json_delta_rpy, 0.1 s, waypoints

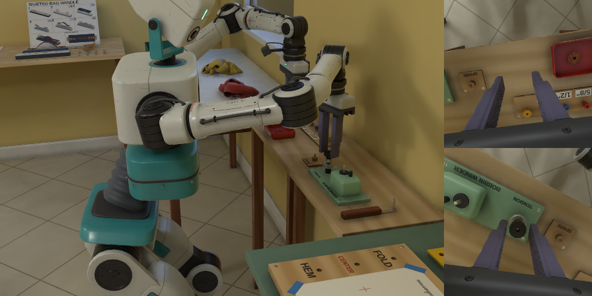R 495 -58 79, 0 0 -100, -43 90 0, 36. L 435 155 122, 0 0 -100, -14 99 0, 46. Base. Camera 127 -1374 648, 5 92 -38, 100 -7 -3

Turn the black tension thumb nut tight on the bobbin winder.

{"right": {"position": {"x": 0.9, "y": 0.1, "z": -0.6}, "rotation": {"roll": -0.1, "pitch": 0.0, "yaw": 7.7}, "grip": 0.00}, "left": {"rotation": {"roll": -0.2, "pitch": -0.1, "yaw": 0.1}}, "base": {"forward": -0.1, "left": 0.0, "turn_left": 0.0}}
